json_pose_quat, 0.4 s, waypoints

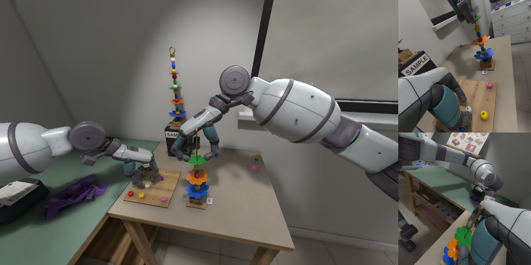R 572 76 991, -23 -7 -97, -26 97 0, 27, tips 24 26 134, 25 90 135, 9 55 80. L 582 283 847, -11 -9 -99, -64 76 0, 13, tips 22 -34 153, 23 -82 155, 9 -54 92. Base. Head 10 30. Camera 262 15 1272, 85 15 -50, 17 -99 0
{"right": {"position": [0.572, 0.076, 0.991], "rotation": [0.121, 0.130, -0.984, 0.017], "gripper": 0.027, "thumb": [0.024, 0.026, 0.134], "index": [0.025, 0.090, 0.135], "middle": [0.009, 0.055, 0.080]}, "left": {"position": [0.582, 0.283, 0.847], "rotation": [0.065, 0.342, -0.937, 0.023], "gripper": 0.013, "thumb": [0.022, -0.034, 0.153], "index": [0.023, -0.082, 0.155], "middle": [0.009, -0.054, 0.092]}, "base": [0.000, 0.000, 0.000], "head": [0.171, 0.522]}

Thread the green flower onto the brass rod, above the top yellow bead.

{"right": {"position": [0.571, 0.076, 0.984], "rotation": [0.120, 0.130, -0.984, 0.018], "gripper": 0.035, "thumb": [0.024, 0.020, 0.140], "index": [0.023, 0.096, 0.142], "middle": [0.009, 0.054, 0.092]}, "left": {"thumb": [0.021, -0.034, 0.153], "index": [0.023, -0.081, 0.155], "middle": [0.009, -0.054, 0.093]}}
